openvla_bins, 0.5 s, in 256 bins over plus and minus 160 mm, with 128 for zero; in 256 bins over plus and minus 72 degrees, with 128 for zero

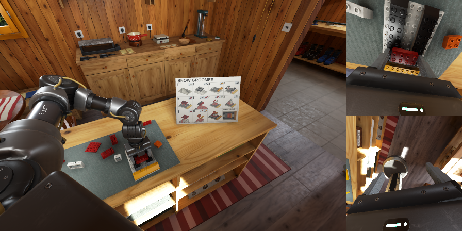R 462 139 306, 0 74 67, 88 31 -35, 110. L -162 212 719, 0 74 67, 87 -33 36, 73. Base. Head 28 42. Camera 689, 0 -74 -67

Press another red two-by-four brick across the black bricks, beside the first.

128 128 128 128 128 128 255 125 114 116 128 127 128 170 128 128 128 128 128
